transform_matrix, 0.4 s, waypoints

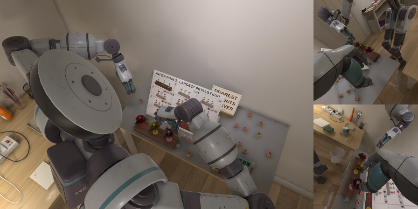R 393 56 194, 1 1 -100, -17 98 1, 50, tips 21 22 153, 34 92 155, 9 93 155. L 384 400 190, 1 0 -100, 9 100 0, 50, tips 22 -23 153, 33 -93 154, 9 -93 154. Base. Camera 53 -397 1200, 31 48 -82, 77 -63 -8
right matrix: -0.985 -0.174 0.005 0.393 -0.174 0.985 0.007 0.056 -0.006 0.006 -1.000 0.194; gripper: 0.050; thumb: 0.021 0.022 0.153; index: 0.034 0.092 0.155; middle: 0.009 0.093 0.155
left matrix: -0.996 0.088 0.007 0.384 0.088 0.996 0.003 0.400 -0.007 0.003 -1.000 0.190; gripper: 0.050; thumb: 0.022 -0.023 0.153; index: 0.033 -0.093 0.154; middle: 0.009 -0.093 0.154
base: 0.000 0.000 0.000

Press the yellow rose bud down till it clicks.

right matrix: -0.994 -0.109 0.004 0.429 -0.109 0.994 -0.003 -0.058 -0.003 -0.004 -1.000 0.211; index: 0.034 0.093 0.155
left matrix: -0.996 0.088 0.006 0.384 0.088 0.996 0.004 0.401 -0.006 0.004 -1.000 0.190; gripper: 0.051; thumb: 0.022 -0.022 0.154; index: 0.033 -0.092 0.154
